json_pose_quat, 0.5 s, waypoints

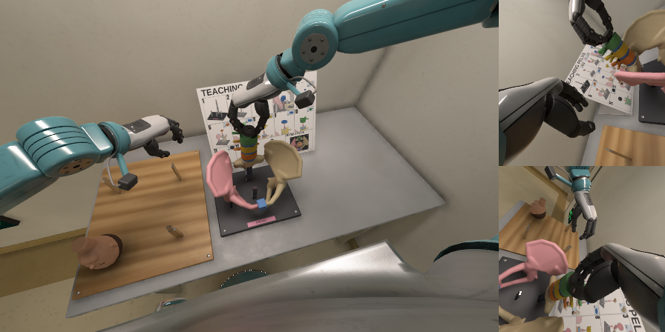R 466 -104 262, 0 0 -100, 46 89 0, 25, tips 14 27 124, 24 67 125, 7 66 125. L 499 100 220, 31 -11 -95, -66 69 -29, 32, tips 15 -23 125, 23 -70 126, 7 -70 125. Base. Head -15 55. Camera 143 -19 576, 55 -15 -82, -26 -97 0
{"right": {"position": [0.466, -0.104, 0.262], "rotation": [0.002, 0.237, 0.972, 0.000], "gripper": 0.025, "thumb": [0.014, 0.027, 0.124], "index": [0.024, 0.067, 0.125], "middle": [0.007, 0.066, 0.125]}, "left": {"position": [0.499, 0.100, 0.220], "rotation": [0.122, -0.378, 0.911, -0.109], "gripper": 0.032, "thumb": [0.015, -0.023, 0.125], "index": [0.023, -0.070, 0.126], "middle": [0.007, -0.070, 0.125]}, "base": [0.000, 0.000, 0.000], "head": [-0.260, 0.962]}

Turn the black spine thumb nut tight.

{"right": {"position": [0.464, -0.103, 0.263], "rotation": [-0.001, 0.545, 0.839, -0.005], "gripper": 0.010, "thumb": [0.016, 0.041, 0.120], "index": [0.023, 0.061, 0.123], "middle": [0.006, 0.061, 0.123]}, "left": {"position": [0.500, 0.100, 0.220], "gripper": 0.031, "index": [0.024, -0.070, 0.126], "middle": [0.007, -0.071, 0.125]}}
